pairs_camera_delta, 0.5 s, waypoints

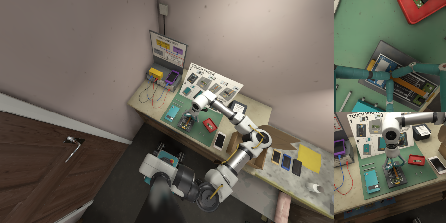R 202 50 973, 0 36 93, -50 81 -31, 6, tips 0 -7 165, 10 5 167, -9 4 167. Camera 1755, 0 -36 -93

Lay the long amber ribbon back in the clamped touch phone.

position x=+0 y=+4 z=+9 grip=-6 thumb thumb_x=+0 thumb_y=+1 thumb_z=-1 index index_x=-4 index_y=-2 index_z=-3 middle middle_x=+4 middle_y=-1 middle_z=-2
